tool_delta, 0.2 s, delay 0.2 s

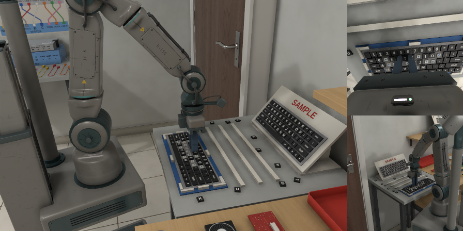R 41 493 782, 0 100 0, 18 0 -98, 16. Base. Camera 518, -2 44 90, 100 5 0

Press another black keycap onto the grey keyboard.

R500500499500500500515 B500500500
